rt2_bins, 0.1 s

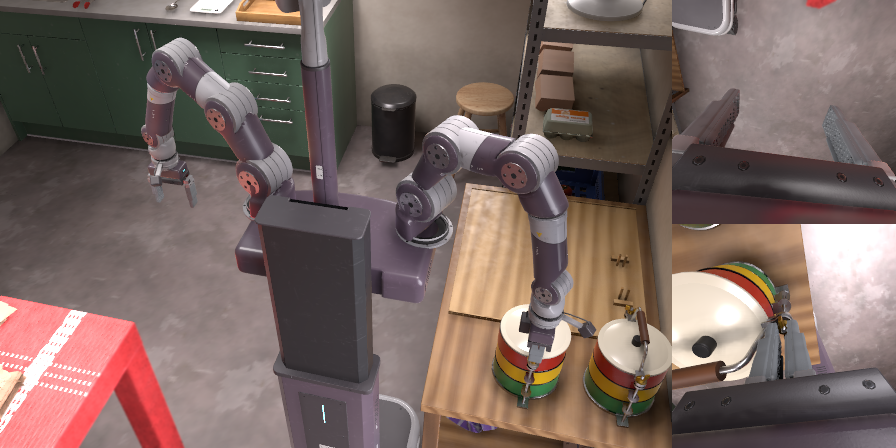R -81 -472 204, 0 -1 -100, -100 5 0, 10. L 172 528 267, 0 0 -100, 0 100 0, 94. Base. Camera -1029 -344 1396, 71 24 -67, 28 -96 -5

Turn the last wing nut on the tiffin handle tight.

0 128 128 129 130 128 174 228 128 128 128 128 128 128 0 128 128 128
